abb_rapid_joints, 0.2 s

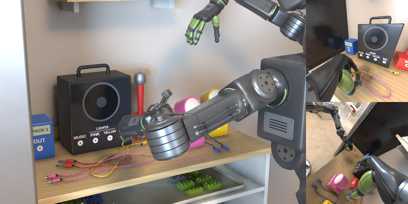R joints 112 17 -74 61 122 -87 -39, 495 1 413, 6 3 -100, -5 100 3, 96, tips 15 -12 123, 21 106 124, 4 106 126, -12 107 121, -28 104 102. L joints -36 77 19 134 12 -49 116, 448 358 125, 56 -35 -75, -72 -66 -23, 1, tips 18 -34 107, 19 -54 109, 6 -46 62, -10 -43 55, -22 -42 51. Torso joints 460. Base. Camera -811 1146 627, 80 -55 -25, -57 -82 0
T_ROB_R: MoveAbsJ [112.2,16.8,-73.8,61.3,122.3,-87.4,-38.5], vmax, fine, tool0;
T_ROB_R: g_MoveTo 96.0;
T_ROB_R: Set_thumb [15.4,-12.0,122.7];
T_ROB_R: Set_index [21.4,105.5,124.3];
T_ROB_R: Set_middle [3.7,106.3,125.8];
T_ROB_R: Set_ring [-12.4,107.1,121.4];
T_ROB_R: Set_little [-27.9,104.4,102.2];
T_ROB_L: MoveAbsJ [-36.2,76.8,19.2,133.5,12.4,-49.1,115.5], vmax, fine, tool0;
T_ROB_L: g_MoveTo 0.7;
T_ROB_L: Set_thumb [18.0,-34.1,106.7];
T_ROB_L: Set_index [18.7,-53.8,108.8];
T_ROB_L: Set_middle [6.4,-45.7,62.0];
T_ROB_L: Set_ring [-10.5,-43.5,55.4];
T_ROB_L: Set_little [-22.4,-42.1,50.7];
Set_torso [459.7];
Set_base [0.0,0.0,0.0];

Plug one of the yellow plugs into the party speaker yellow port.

T_ROB_R: MoveAbsJ [112.2,16.7,-73.8,61.1,122.3,-87.5,-38.7], vmax, fine, tool0;
T_ROB_R: Set_thumb [15.5,-12.0,122.7];
T_ROB_R: Set_index [21.3,106.3,123.9];
T_ROB_R: Set_middle [3.7,106.8,125.7];
T_ROB_R: Set_ring [-12.3,107.3,121.4];
T_ROB_R: Set_little [-27.9,103.7,102.7];
T_ROB_L: MoveAbsJ [-25.9,71.7,4.2,133.3,-4.1,-55.7,122.0], vmax, fine, tool0;
T_ROB_L: g_MoveTo 0.0;
T_ROB_L: Set_thumb [20.0,-57.7,88.8];
T_ROB_L: Set_index [25.9,-26.4,81.8];
T_ROB_L: Set_middle [6.4,-45.7,62.1];
T_ROB_L: Set_ring [-10.7,-43.5,54.5];
T_ROB_L: Set_little [-21.9,-42.0,50.9];
